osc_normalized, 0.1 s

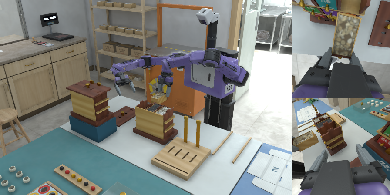R 572 -287 226, 24 82 -51, 96 -28 0, 94. L 377 -130 197, 21 4 -98, 14 -99 -1, 56. Base. Camera 1580 1065 1009, -59 -68 -44, -74 67 -3

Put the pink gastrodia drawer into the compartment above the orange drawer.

[0.000, 0.000, 0.000, 0.000, 0.000, 0.000, -1.00, 0.004, -0.003, -0.006, 0.001, 0.002, 0.004, 0.02, 0.000, 0.000, 0.000]
